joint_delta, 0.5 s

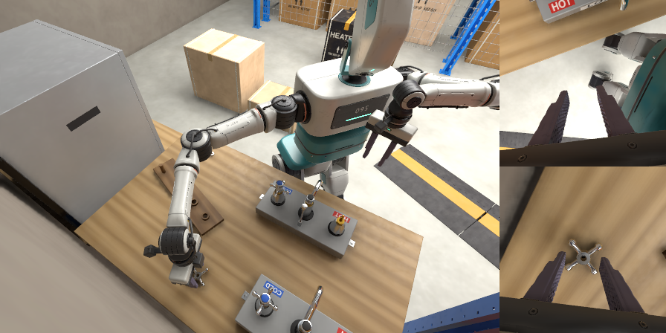R joints 87 85 -90 67 -89 87 -80, 376 -660 38, 0 0 -100, -88 47 0, 56. L joints 112 17 -80 121 -63 93 -136, 260 20 198, 0 0 -100, -89 -45 0, 45. Torso joints 341. Base. Camera 665 -559 870, -60 19 -78, 33 94 -3

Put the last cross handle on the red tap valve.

R479501490503509471506500 B500500500
